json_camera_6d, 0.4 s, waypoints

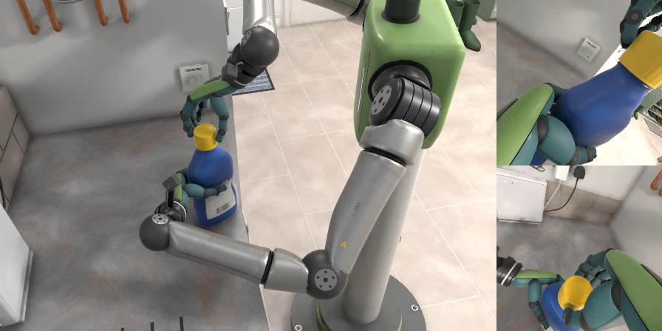R -92 -69 954, -6 87 48, -93 -22 28, 49, tips 15 15 124, 21 79 126, 5 79 125, -12 81 122, -27 84 111. L -84 33 1051, 78 -16 61, 59 52 -62, 54, tips 15 -11 124, 20 -80 125, 4 -80 125, -13 -80 121, -28 -79 109. Camera 1761, -5 -73 -68
{"right": {"position": [-0.092, -0.069, 0.954], "rotation": [-0.353, 0.434, -0.829, -0.934, -0.217, 0.284], "gripper": 0.049, "thumb": [0.015, 0.015, 0.124], "index": [0.021, 0.079, 0.126], "middle": [0.005, 0.079, 0.125], "ring": [-0.012, 0.081, 0.122], "little": [-0.027, 0.084, 0.111]}, "left": {"position": [-0.084, 0.033, 1.051], "rotation": [0.221, -0.837, -0.501, 0.588, 0.524, -0.616], "gripper": 0.054, "thumb": [0.015, -0.011, 0.124], "index": [0.020, -0.080, 0.125], "middle": [0.004, -0.080, 0.125], "ring": [-0.013, -0.080, 0.121], "little": [-0.028, -0.079, 0.109]}}

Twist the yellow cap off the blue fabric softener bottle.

{"right": {"position": [-0.092, -0.070, 0.954], "rotation": [-0.298, 0.444, -0.845, -0.954, -0.178, 0.242], "gripper": 0.030, "thumb": [0.015, 0.030, 0.122], "index": [0.021, 0.070, 0.125], "middle": [0.004, 0.074, 0.125], "ring": [-0.012, 0.073, 0.122], "little": [-0.027, 0.091, 0.109]}, "left": {"position": [-0.084, 0.033, 1.051], "rotation": [0.219, -0.839, -0.499, 0.588, 0.521, -0.619], "gripper": 0.040, "thumb": [0.016, -0.054, 0.111], "index": [0.020, -0.058, 0.121], "middle": [0.004, -0.068, 0.122], "ring": [-0.012, -0.075, 0.121], "little": [-0.028, -0.075, 0.109]}}
